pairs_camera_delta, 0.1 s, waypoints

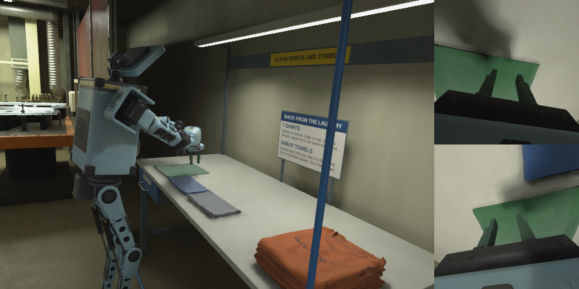R -148 118 1979, -4 95 31, -87 12 -48, 41. L -271 66 2188, 1 97 24, 87 -13 48, 41. Base. Camera 1404, 6 -98 -20

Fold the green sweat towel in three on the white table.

R: position x=+0 y=+0 z=+0 rotation rx=-0.2 ry=+0.1 rz=+0.5 | L: position x=+0 y=+0 z=+0 rotation rx=-0.5 ry=-0.1 rz=+0.4 | base forward=+0 left=+0 turn_left=+0.0
